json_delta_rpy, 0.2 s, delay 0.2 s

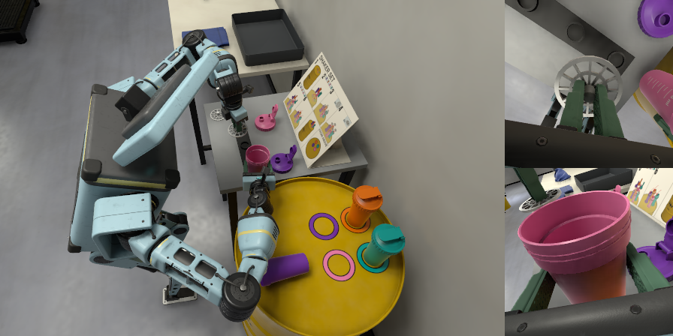R 467 -1 136, 17 96 -22, 98 -18 -1, 74. L 422 149 189, 10 4 -99, 35 -94 0, 12. Base. Camera 289 -697 1078, 13 58 -80, 98 -21 1

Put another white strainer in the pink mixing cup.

{"right": {"grip": 0.58}, "left": {"position": {"x": 16.7, "y": -49.7, "z": 22.1}, "rotation": {"roll": 0.5, "pitch": -1.4, "yaw": -0.2}, "grip": 0.00}}
